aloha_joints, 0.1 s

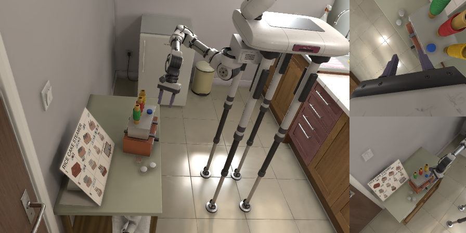R joints 45 104 -80 130 98 -67 23, 602 214 279, 16 35 -92, 91 -41 0, 52. Torso joints 674. Base. Camera 715 1347 1113, -12 -77 -62, -99 6 12
[0.784, 1.814, -1.400, 2.277, 1.717, -1.175, 0.395, 0.48, 0.674, 0.000, 0.000, 0.000]

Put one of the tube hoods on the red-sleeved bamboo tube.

[0.576, 1.843, -1.516, 2.237, 1.675, -1.182, 0.490, 0.48, 0.672, 0.000, 0.000, 0.000]
